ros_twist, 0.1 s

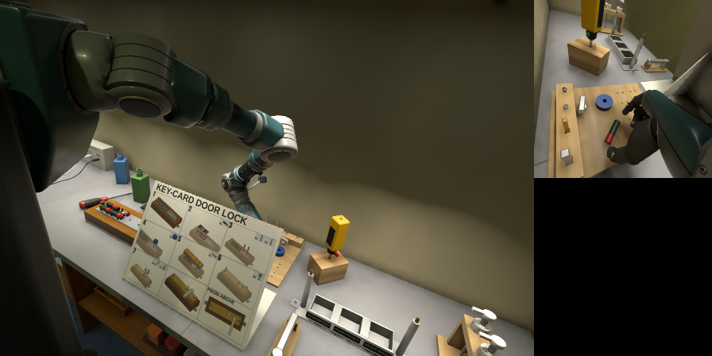R 338 -454 47, 2 -32 -95, -98 -20 5, 43, tips 15 7 124, 15 85 125, 6 44 74, -10 41 65, -22 40 58. Base. Camera -395 -277 637, 88 -21 -42, -18 -98 11

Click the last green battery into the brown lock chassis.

twist: {linear: {x: 0.002, y: -0.002, z: 0.017}, angular: {x: 0.10, y: 0.22, z: 0.65}}
gripper: {position: 0.028}
thumb: {thumb_x: -0.004, thumb_y: 0.057, thumb_z: 0.000}
index: {index_x: 0.000, index_y: -0.045, index_z: 0.000}
middle: {middle_x: 0.000, middle_y: 0.000, middle_z: 0.000}
ring: {ring_x: 0.000, ring_y: 0.000, ring_z: 0.000}
little: {little_x: 0.000, little_y: 0.000, little_z: 0.000}
cmd_vel: {linear: {x: 0.000, y: 0.000}, angular: {z: 0.00}}
